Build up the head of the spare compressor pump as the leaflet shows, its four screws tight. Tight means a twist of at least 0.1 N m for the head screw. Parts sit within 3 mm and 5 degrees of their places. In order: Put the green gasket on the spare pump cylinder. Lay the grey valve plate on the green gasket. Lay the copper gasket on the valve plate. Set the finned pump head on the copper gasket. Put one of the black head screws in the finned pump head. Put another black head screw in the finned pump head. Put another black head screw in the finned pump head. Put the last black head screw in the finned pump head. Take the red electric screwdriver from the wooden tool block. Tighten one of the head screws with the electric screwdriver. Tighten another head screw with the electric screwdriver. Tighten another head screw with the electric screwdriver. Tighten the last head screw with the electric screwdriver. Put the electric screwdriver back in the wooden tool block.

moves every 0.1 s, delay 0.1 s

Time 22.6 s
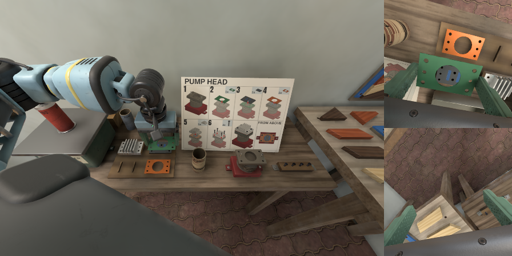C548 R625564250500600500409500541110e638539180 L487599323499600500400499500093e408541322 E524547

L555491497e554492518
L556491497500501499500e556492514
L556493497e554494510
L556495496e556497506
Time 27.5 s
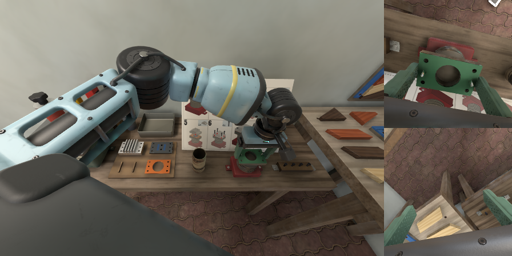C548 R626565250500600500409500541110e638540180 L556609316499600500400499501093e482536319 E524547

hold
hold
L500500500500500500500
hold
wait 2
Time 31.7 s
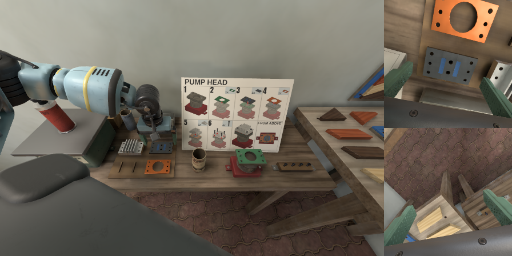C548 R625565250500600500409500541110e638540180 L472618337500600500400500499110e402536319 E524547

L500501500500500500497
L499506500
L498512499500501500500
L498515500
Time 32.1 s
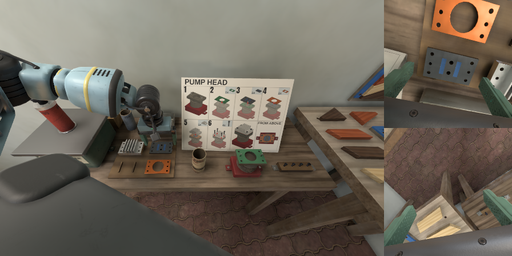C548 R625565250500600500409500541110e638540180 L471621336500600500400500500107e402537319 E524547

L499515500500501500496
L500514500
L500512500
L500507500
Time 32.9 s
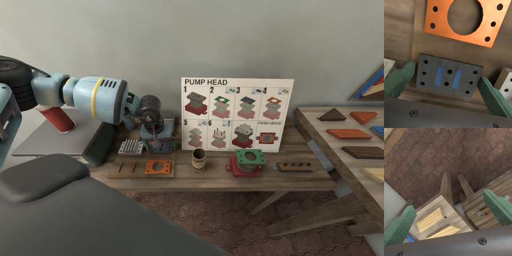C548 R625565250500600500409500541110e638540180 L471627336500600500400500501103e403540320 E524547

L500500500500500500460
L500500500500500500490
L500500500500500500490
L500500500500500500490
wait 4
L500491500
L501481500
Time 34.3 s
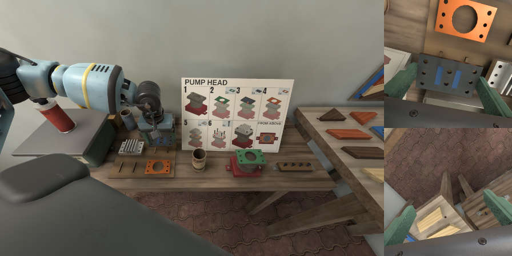C548 R626565250500600500409500541110e638540180 L478610336500600500400500501093e405533320 E524547

L545477495e539485514
L549480495e543487513
L550483492
L550485490500501500500
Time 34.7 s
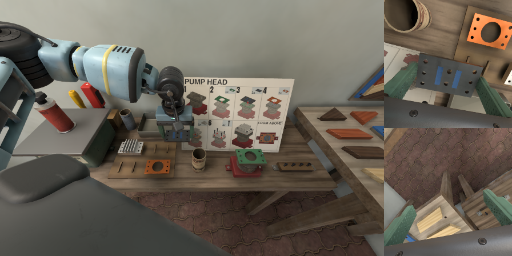C548 R625564250500600500409500541110e638539180 L495602333500600500400500501093e422526325 E524547

L551490487
L551495485e548495504
L551496484e550496501
L551498483500500499500e550498498
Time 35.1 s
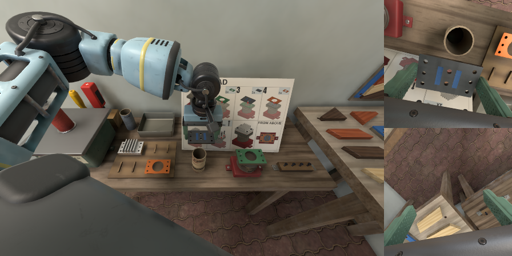C548 R625565250500600501409500541110e638540180 L517600328499600500400499502093e444525327 E524547

L550500483
L551500484
L550501485
L549501485
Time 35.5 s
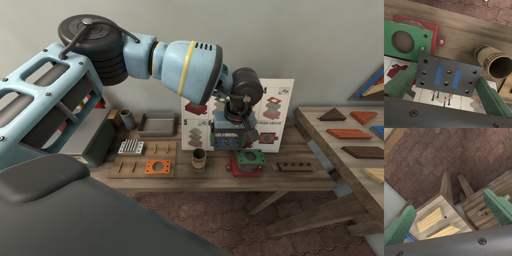C548 R625565250500600500409500541110e638539180 L539600321500600500400500502093e465527324 E524547

L543501486
L535502489
L523505493
L512508496
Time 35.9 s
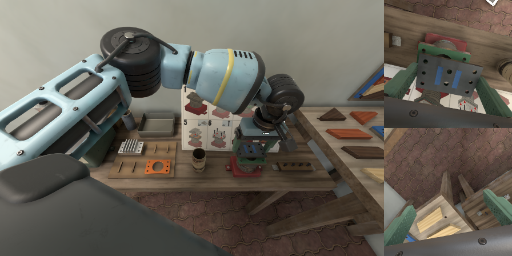C548 R625565250500600500409500541110e638540180 L555602316500600500400500502093e480530318 E524547

L504506499
hold
hold
hold
L500500500
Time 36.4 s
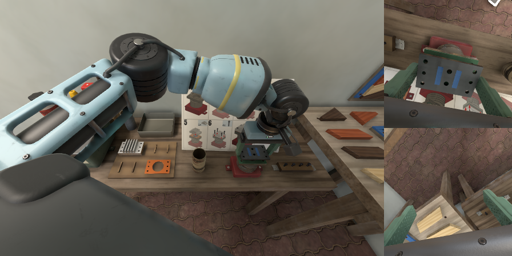C548 R625565250500600500409500541110e638540180 L556603316500600500400500502093e481531318 E524547

L500502500e501498499
L500504500
L500505500
L499505500
L500504500
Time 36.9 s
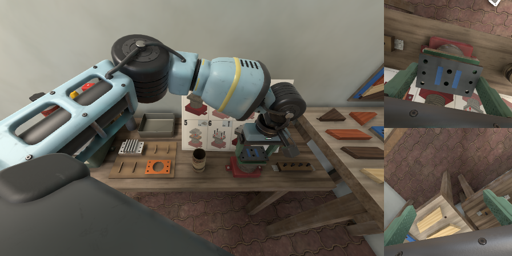C548 R626565250500600500409500541110e638540180 L556606316500600500400500502093e481532318 E524547

L500505501
L500505501
L500504501
L500504501
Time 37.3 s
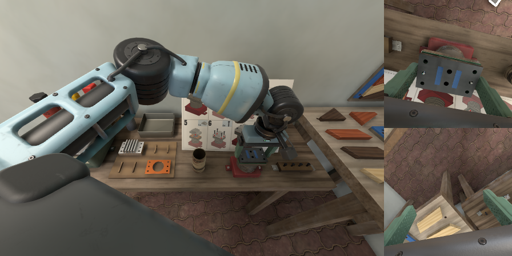C548 R626565250500600500409500541110e638540180 L556608316500600500400500501093e482534318 E524547

L500503501
hold
hold
L500499500500500500500
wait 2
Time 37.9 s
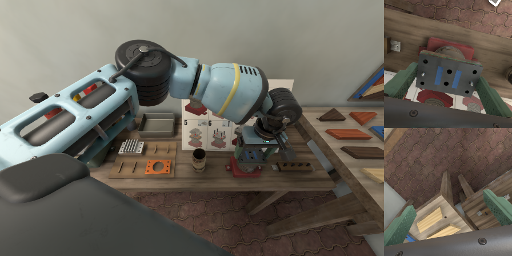C548 R626565250500600500409500541110e638540180 L556609316500600500400500501093e482534318 E524547

hold
L500500500500500500511
hold
hold
hold
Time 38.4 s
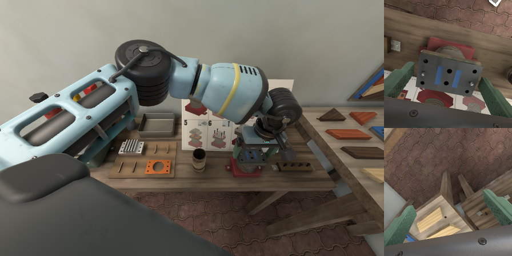C548 R626565250500600500409500541110e638540180 L556608316500600500400500501104e482534318 E524547

L500498500
L500490500
L496482501500500500505
L488477502
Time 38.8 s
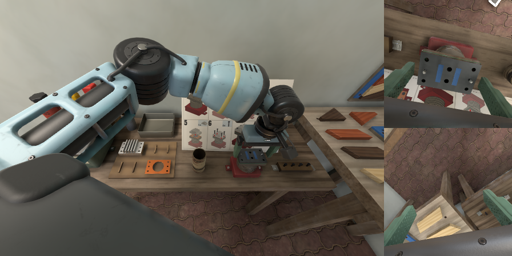C548 R626565250500600500409500541110e638540180 L555605316500600500400500501109e481532318 E524547

L477478503
L466486504
L456495505
L451498505500500500500
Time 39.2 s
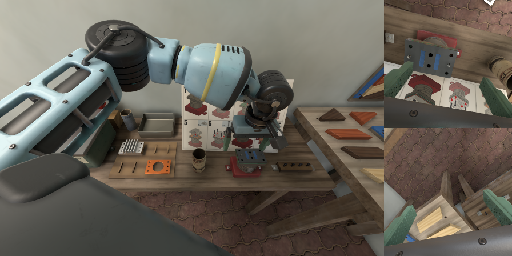C548 R626565250500600501409500541110e638540180 L542598317500600500400500501109e467527323 E524547

L448498505e449491510
L447498504e451491506
L447499503e450493503
L447501501500499501500
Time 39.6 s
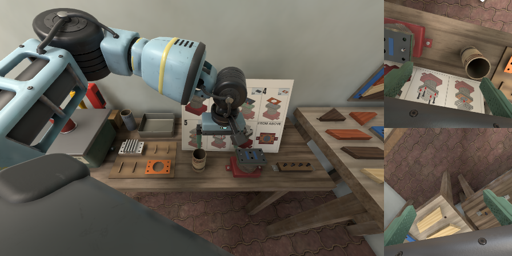C548 R626565250500600500409500541110e638540179 L516597319501600500400501501109e445523326 E524547

L448500500
L447501500
L448503500499499500500
L448509497e449505488
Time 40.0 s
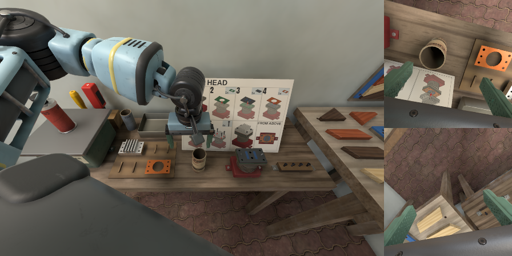C548 R626565250500600501409500541110e638540180 L497598319501600500400501500109e422525324 E524547

L451516494500499501500e454508487
L455523490
L461529488
L468532488
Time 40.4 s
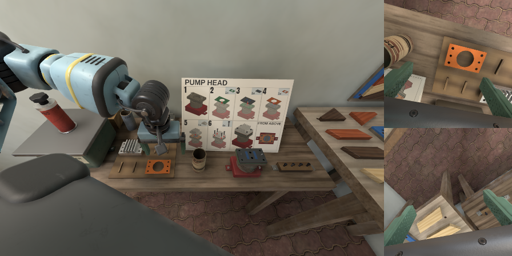C548 R626565250500600500409500541110e638540180 L477607315500600500400500499109e404531319 E524547

L478530491
L489524495
L496516499
L499507500
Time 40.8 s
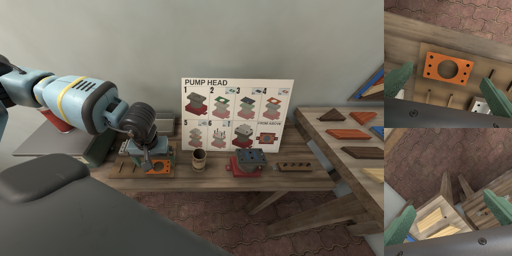C548 R626565250500600500409500541110e638540179 L471618312500600500400500499109e399537317 E524547

hold
L500500500
hold
L500502501
L500508504500501500500
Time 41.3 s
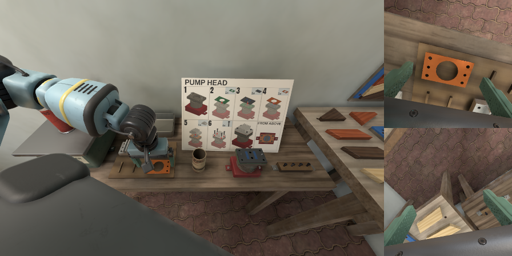C548 R626565250500600500409500541110e638540180 L471619313500600500400500499109e399537317 E524547

L500513506500501500495e505501503
L500517506500501500500e504504503
L500517505e504505503
L499515502e503506502
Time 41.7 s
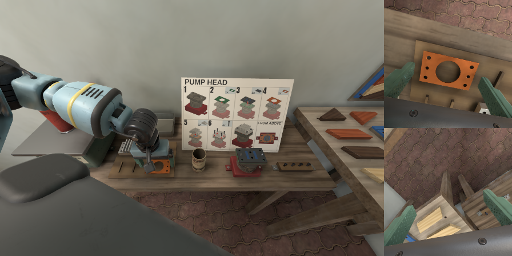C548 R626565250500600501409500541110e638540180 L471625315500600500400500500104e401539319 E524547

L499511500
L500505500
hold
L500500500
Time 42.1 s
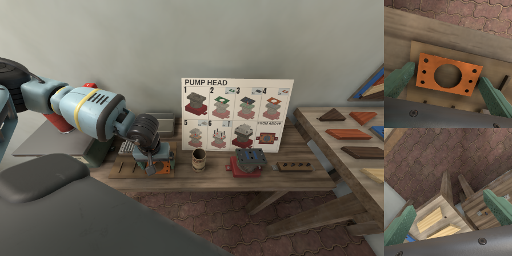C548 R626565250500600500409500541110e638540180 L471628315500600500400500500104e402540319 E524547

L500500500500500500495
hold
L500500500500500500495
hold
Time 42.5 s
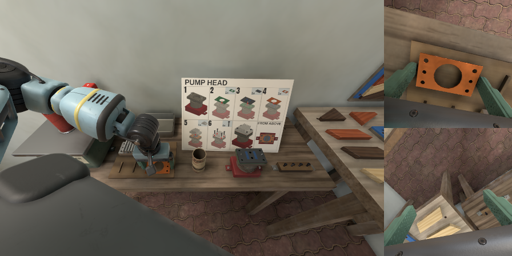C548 R626565250500600500409500541110e638540180 L471628315500600500400500500094e402540319 E524547

L500500500500500500495
hold
L500500500500500500495
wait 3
L500491500
L501480500
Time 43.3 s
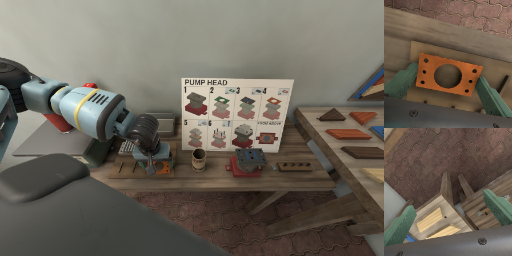C548 R626565250500600500409500541110e638540179 L471626315500600500400500500093e401540319 E524547

L503467502
L507459503
L518457508e512478503
L529460512e525476509
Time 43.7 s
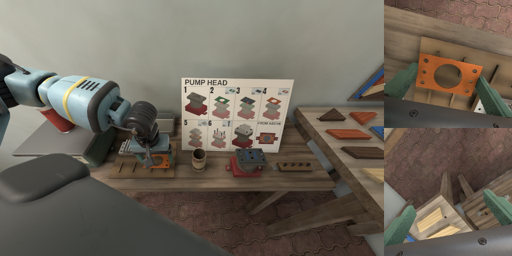C548 R626565250500600500409500541110e638540180 L475611317500600500400500500093e402533318 E524547

L539466514e536479513
L545474511e542483514
L549482506e547485513
L552490501
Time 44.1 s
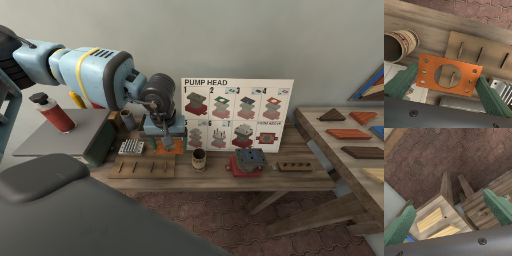C548 R626565250500600500409500541110e638540180 L490600321500600500400500501093e419524324 E524547

L553496498
L554498496
L554499495500501499500e553499503
L554499494e553498499
